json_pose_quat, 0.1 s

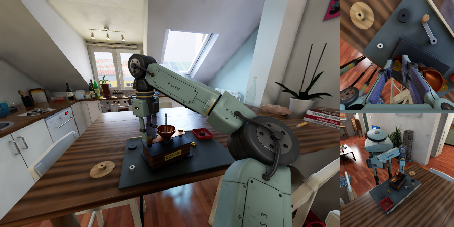R 606 191 129, 1 1 -100, 95 -32 1, 23. Base. Head 13 19. Camera 247 21 352, 92 21 -32, 22 -97 0
{"arm": {"position": [0.606, 0.191, 0.129], "rotation": [0.001, 0.814, 0.581, 0.006], "gripper": 0.023}, "base": [0.000, 0.000, 0.000], "head": [0.226, 0.331]}

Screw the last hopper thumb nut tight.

{"arm": {"position": [0.608, 0.190, 0.128], "rotation": [-0.004, 0.916, 0.401, 0.003], "gripper": 0.018}}
